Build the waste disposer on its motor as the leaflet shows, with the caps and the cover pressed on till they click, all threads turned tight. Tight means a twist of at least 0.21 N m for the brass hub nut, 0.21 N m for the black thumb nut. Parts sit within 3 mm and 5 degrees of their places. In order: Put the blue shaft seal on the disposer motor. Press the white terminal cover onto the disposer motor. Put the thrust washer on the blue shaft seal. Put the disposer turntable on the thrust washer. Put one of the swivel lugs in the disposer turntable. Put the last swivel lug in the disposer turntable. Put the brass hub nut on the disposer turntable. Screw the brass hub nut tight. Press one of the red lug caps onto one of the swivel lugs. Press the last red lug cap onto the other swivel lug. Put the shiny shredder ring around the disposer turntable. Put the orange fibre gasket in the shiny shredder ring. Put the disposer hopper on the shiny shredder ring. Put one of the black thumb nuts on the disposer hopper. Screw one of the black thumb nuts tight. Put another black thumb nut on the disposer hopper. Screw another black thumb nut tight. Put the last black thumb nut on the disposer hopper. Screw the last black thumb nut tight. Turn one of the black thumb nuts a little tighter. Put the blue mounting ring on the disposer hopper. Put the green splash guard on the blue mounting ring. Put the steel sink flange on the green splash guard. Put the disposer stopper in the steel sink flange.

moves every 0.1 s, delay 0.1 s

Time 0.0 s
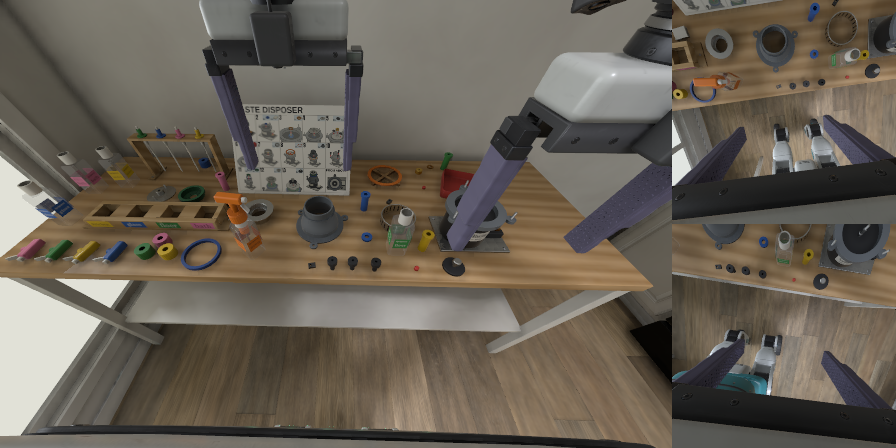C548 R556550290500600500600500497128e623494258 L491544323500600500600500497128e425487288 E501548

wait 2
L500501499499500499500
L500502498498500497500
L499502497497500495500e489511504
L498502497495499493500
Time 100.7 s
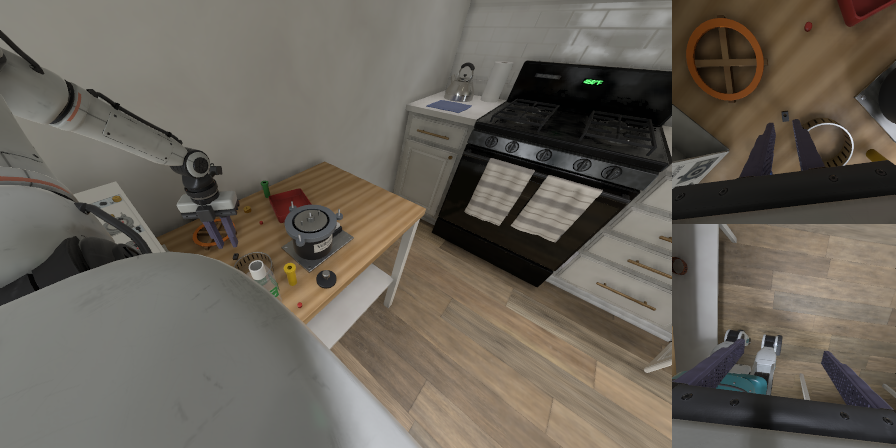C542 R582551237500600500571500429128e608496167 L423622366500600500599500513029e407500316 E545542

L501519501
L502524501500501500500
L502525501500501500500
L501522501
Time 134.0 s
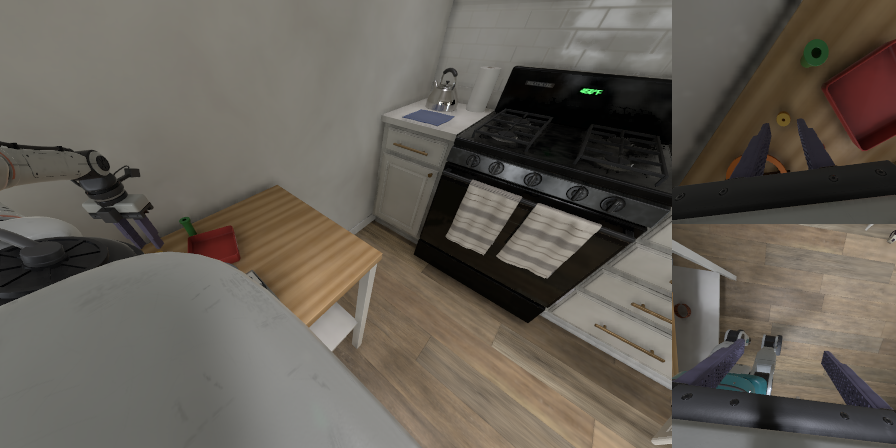C542 R582551237500600500571500429128e608496167 L363625367500600500600500502044e388527303 E545542

L500524501
L499520501
L499514500
L500508500
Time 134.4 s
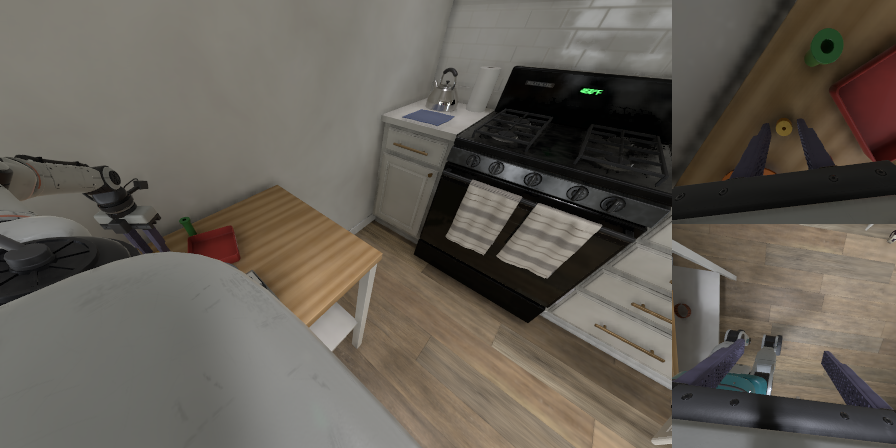C542 R582551237500600500571500429128e608496167 L363634367500600500600500502044e390531307 E545542

hold
hold
hold
L500500499500500500460
L500500500500500500460
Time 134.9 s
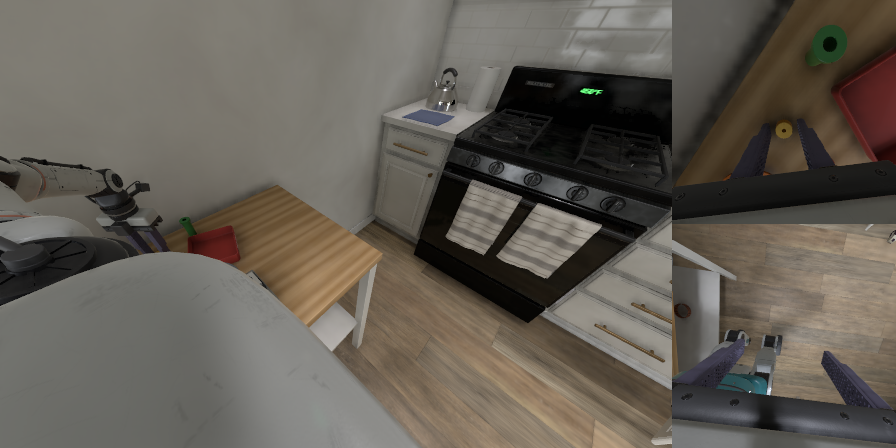C542 R582551237500600500571500429128e608496167 L363636368500600500600500501044e390532308 E545542

L500500500500500500460
L500500500500500500470
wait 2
L500498500
L500493500
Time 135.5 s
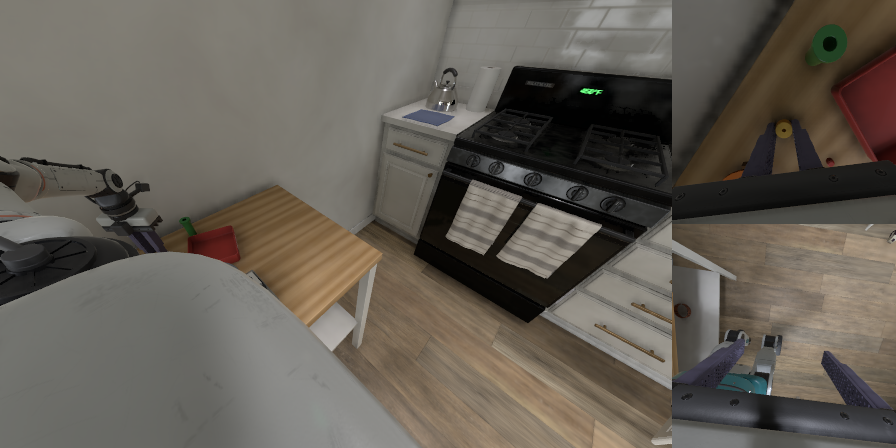C542 R582551237500600500571500429128e608496167 L363636367500600500600500501027e390532308 E545542

L500483499
L500470500
L503460499
L507456499500499500500
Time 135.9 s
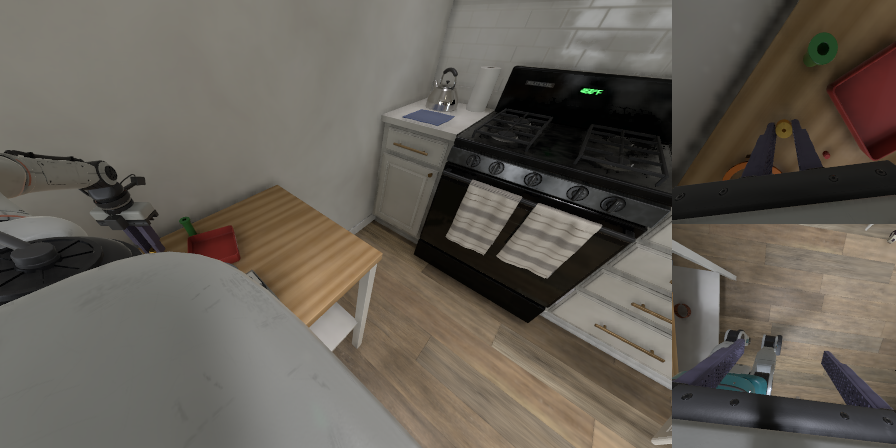C542 R582551237500600500571500429128e609496167 L363628367500600500600500502027e389529304 E545542

L517461498500496500500
L531471496500493499500e498477486
L543480495500492499500
L548484495500490499500
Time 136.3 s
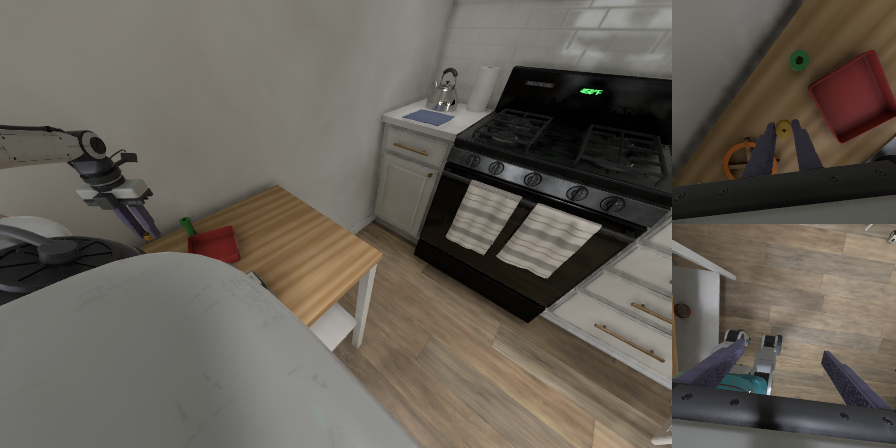C542 R582552237500600500571500429128e609496167 L371612366499600500600501507027e387519297 E545542

L550485494500489499500
L550485494500489499500
L550485494500490499500
L551485494499490499500
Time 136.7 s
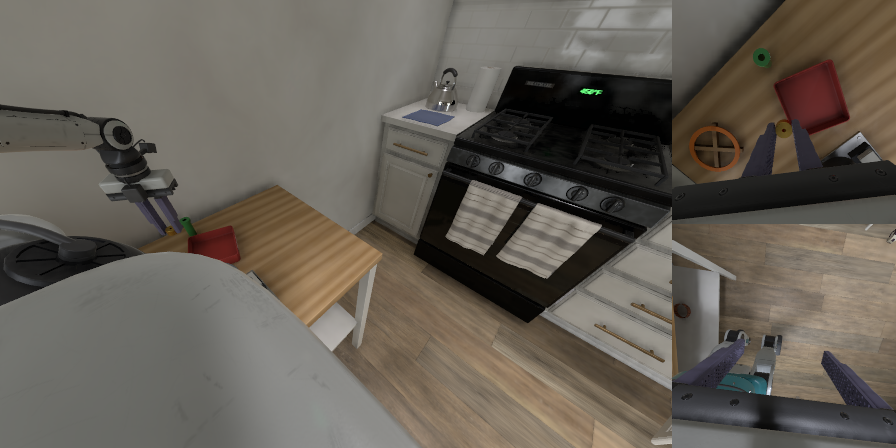C542 R582552237500600500571500429128e609496167 L392605364499600501597501523027e388511293 E545542

L550485494499489499500
L550485494500489499500
L550485494500489499500
L550485494500489498500
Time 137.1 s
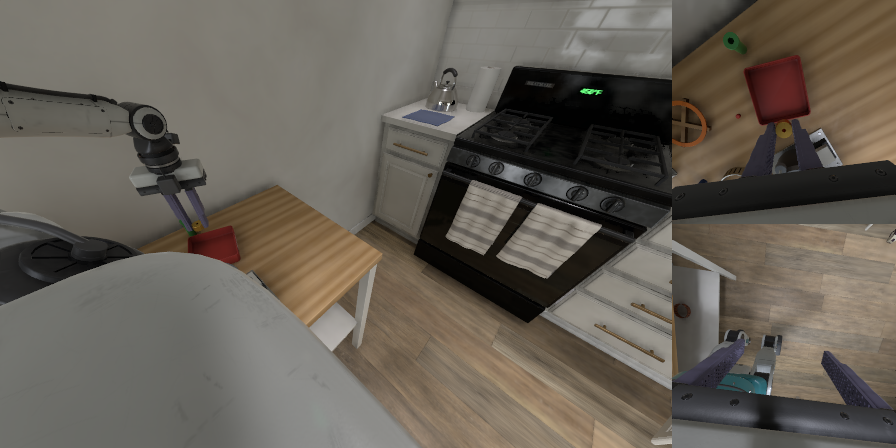C542 R582552237500600500571500429128e609496167 L415598361499600501593501538027e390507294 E545542

L550485494500489498500
L550485494500489499500
L549485494499489500500
L549485494499490499500
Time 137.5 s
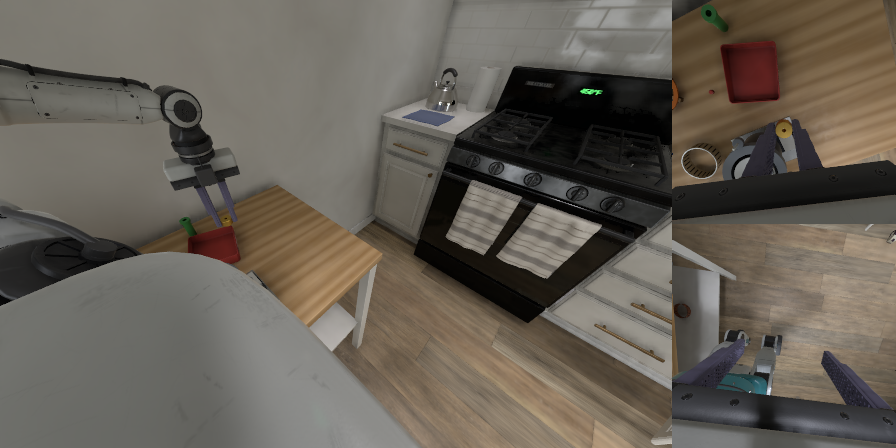C542 R582552237500600500571500429128e609496167 L437591358499600501585500553027e393506300 E545542

L549485494500490499500
L549485494500489499500
L542488495500490499500
L530491497500493499500
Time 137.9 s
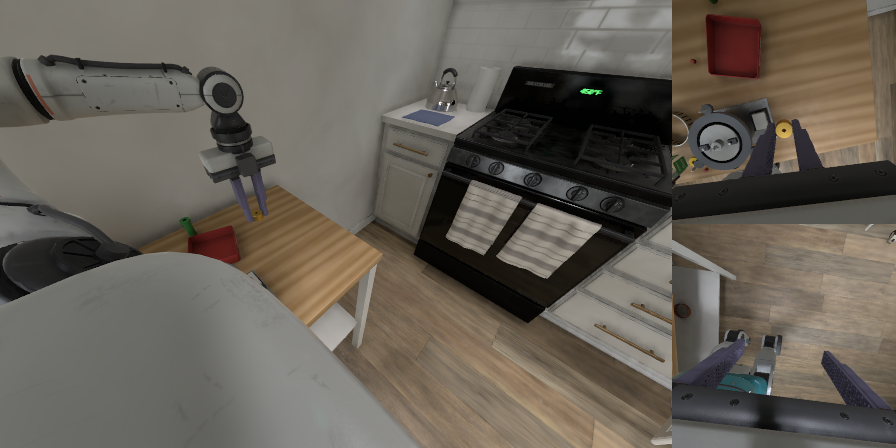C542 R582552237500600500571500429128e609496167 L459584356499600500575500566027e398512313 E545542

L518494499500496499500
hold
hold
L500500500
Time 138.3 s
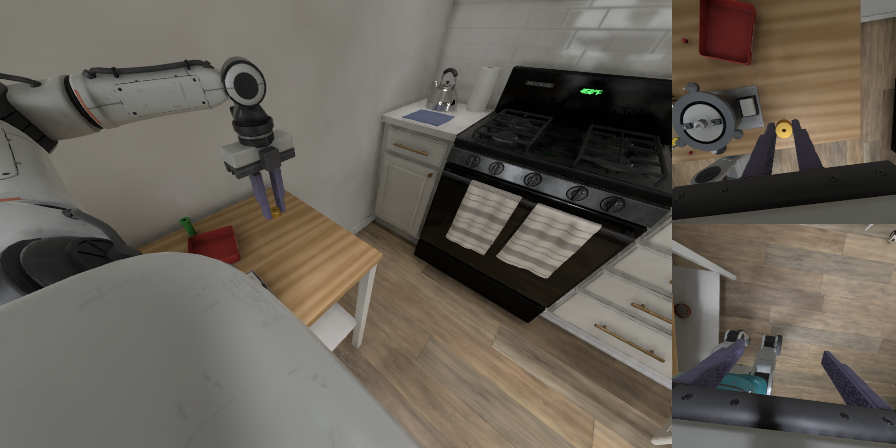C542 R582552237500600500571500429128e609496167 L467582355500600500571500571027e401519320 E545542

hold
B496500500
B486500500
B472500501
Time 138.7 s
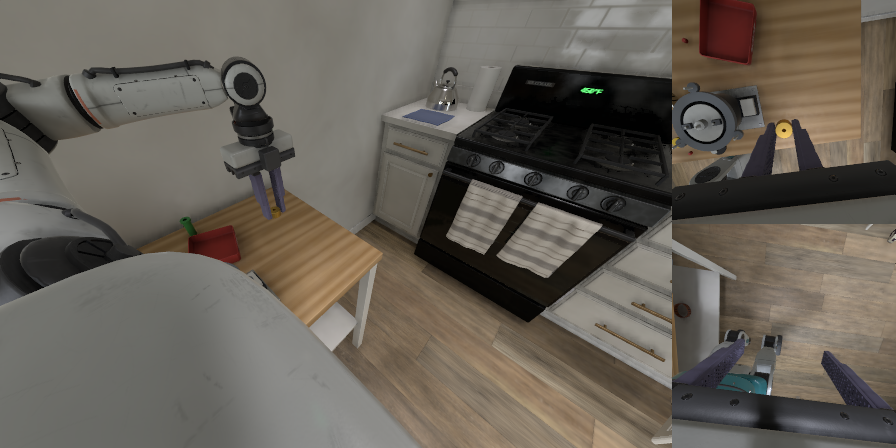C542 R582552237500600500571500429128e609496167 L467582355500600500571500571027e401519320 E545542

B459500502
B449500502
B443500502
B442500502
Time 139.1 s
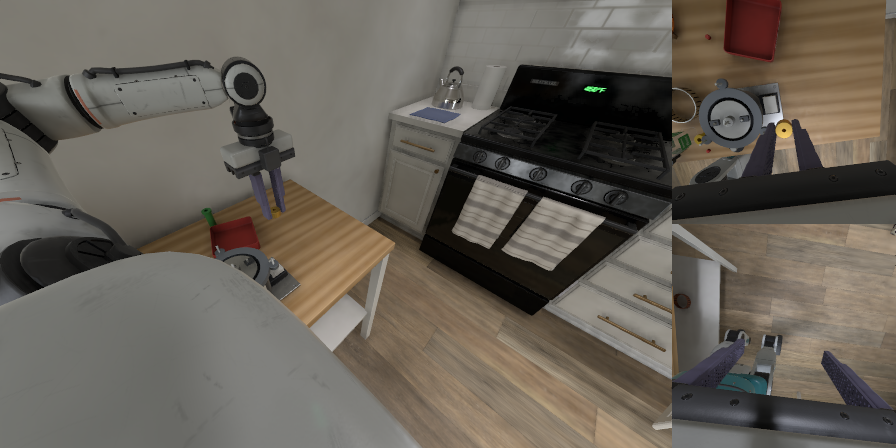C542 R582552237500600500571500429128e611496169 L467582355500600500571500571027e403519322 E545542

B444500502
B450500501
B459500501
B472500501
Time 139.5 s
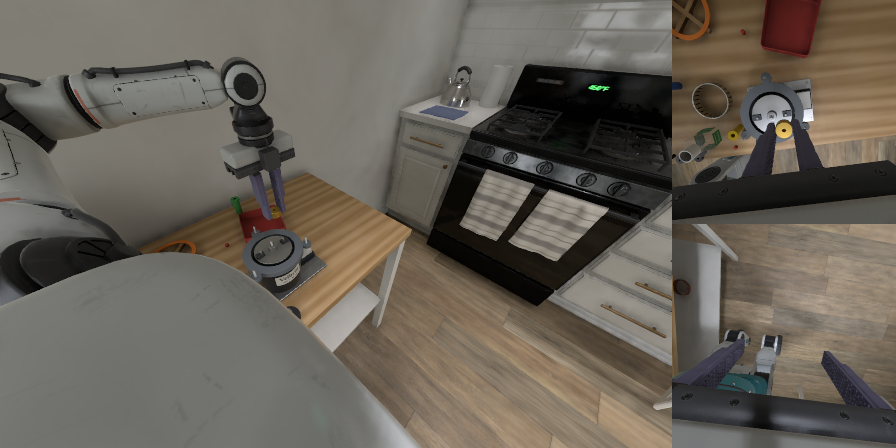C542 R583552237500600500571500429128e611496169 L468582355500600501571499571027e403519321 E545542

B486500501
hold
hold
hold
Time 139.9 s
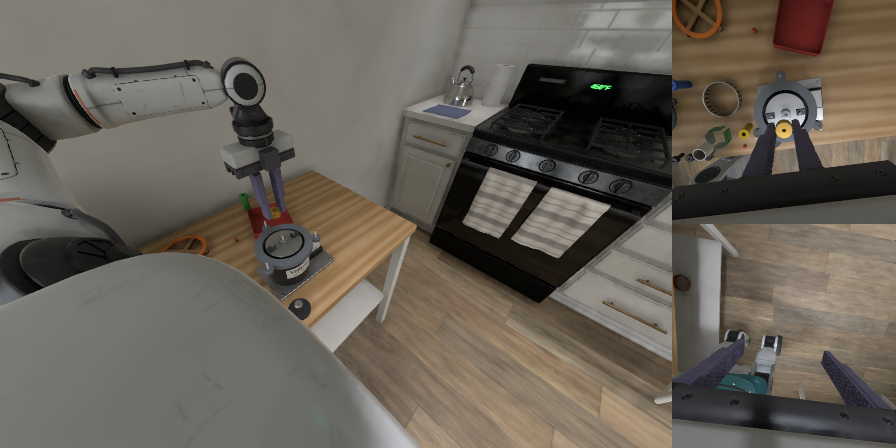C542 R582552237500600500571500429128e608496167 L467582355500600500571500571027e401519319 E545542

hold
hold
hold
L500501500
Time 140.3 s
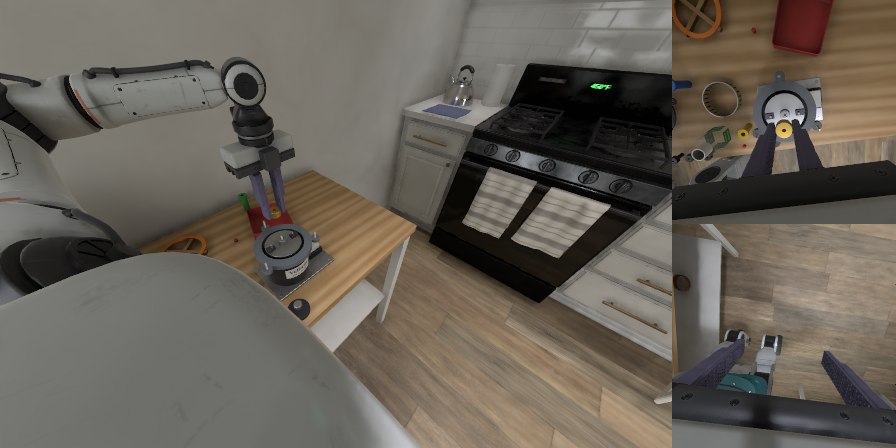C542 R582552237500600500571500429128e609496167 L467582355500600500571500571027e401519320 E545542

L501509500
L502519499500501500500
L502527499
L501530500
